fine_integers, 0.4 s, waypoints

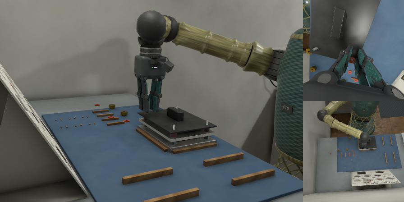R 728 36 95, 0 0 -100, 98 20 0, 19. Base. Camera 990 931 342, -28 -93 -24, -96 28 3
72818,3627,9492,-19885,-24312,6,1888,0,0,0

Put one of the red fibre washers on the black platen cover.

72860,3502,9168,-19912,-24369,4,1522,13,0,0
